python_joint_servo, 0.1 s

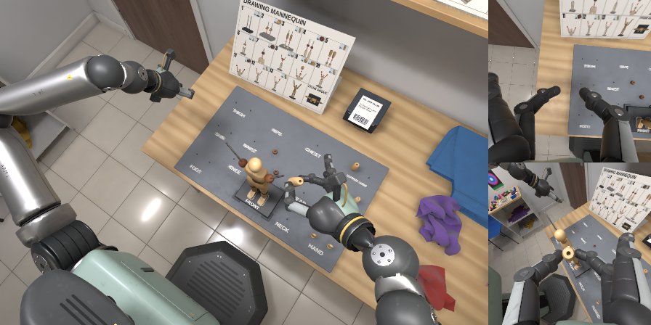R joints 141 70 -107 123 -41 35 -151, 471 -125 436, 28 79 -55, 88 -45 -19, 15, tips 0 -18 145, 23 84 143, 0 15 146, -23 80 145. L joints 138 59 -124 112 -69 2 -129, 594 338 264, 50 0 -87, -1 -100 0, 29, tips 0 25 145, 23 -102 129, 0 -22 146, -23 -102 129. Torso joints 649. Base. Camera 304 -163 1049, 22 25 -94, 55 -83 -9
right.servo_j([2.461, 1.224, -1.860, 2.153, -0.712, 0.620, -2.637])
right.gripper.move(0.015)
right.move_thumb(0.000, -0.018, 0.145)
right.move_index(0.023, 0.084, 0.143)
right.move_middle(0.000, 0.015, 0.146)
right.move_ring(-0.023, 0.080, 0.145)
left.servo_j([2.406, 1.031, -2.161, 1.959, -1.210, 0.028, -2.259])
left.gripper.move(0.029)
left.move_thumb(0.000, 0.025, 0.145)
left.move_index(0.023, -0.102, 0.129)
left.move_middle(0.000, -0.022, 0.146)
left.move_ring(-0.023, -0.102, 0.129)
torso.move(0.649)
base.move(0.000, 0.000, 0.000)

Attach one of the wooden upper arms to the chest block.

right.servo_j([2.442, 1.201, -1.852, 2.151, -0.685, 0.593, -2.620])
right.gripper.move(0.001)
right.move_thumb(0.000, -0.006, 0.140)
right.move_index(0.023, 0.089, 0.139)
right.move_middle(0.000, -0.002, 0.139)
right.move_ring(-0.023, 0.080, 0.144)
left.move_middle(0.000, -0.023, 0.146)
left.move_ring(-0.023, -0.101, 0.130)
